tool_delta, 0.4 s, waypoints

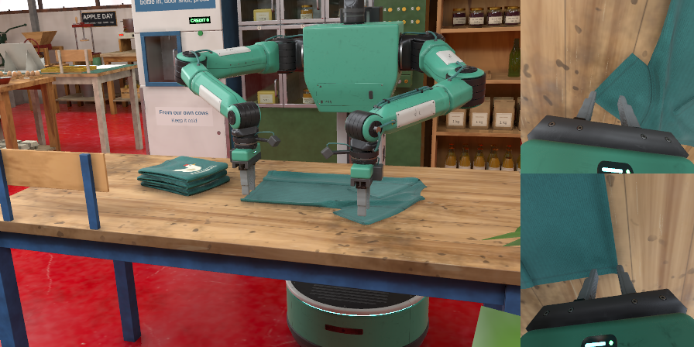R -57 494 1515, 0 100 -1, -32 -1 -95, 36. L 236 497 1325, 0 100 1, 33 -1 94, 42. Base. Camera 532, -1 29 96, 100 5 0

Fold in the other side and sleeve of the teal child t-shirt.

R500500514501500500500 L487498514 B500500500
